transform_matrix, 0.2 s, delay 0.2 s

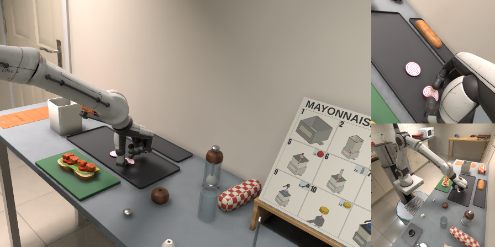R 671 213 14, 0 -1 -100, 85 53 -1, 12, tips 24 42 155, 25 89 157, 9 62 100, -14 58 89, -30 56 81. Base. Camera 176 -710 632, 57 72 -40, 80 -59 8
matrix: -0.531 0.848 -0.002 0.671 0.848 0.531 -0.006 0.213 -0.004 -0.005 -1.000 0.014; gripper: 0.012; thumb: 0.024 0.042 0.155; index: 0.025 0.089 0.157; middle: 0.009 0.062 0.100; ring: -0.014 0.058 0.089; little: -0.030 0.056 0.081
base: 0.000 0.000 0.000

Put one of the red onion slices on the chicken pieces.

matrix: -0.495 0.869 -0.001 0.634 0.869 0.495 -0.006 0.212 -0.004 -0.004 -1.000 0.060; gripper: 0.009; thumb: 0.024 0.045 0.154; index: 0.025 0.087 0.156; little: -0.030 0.057 0.080
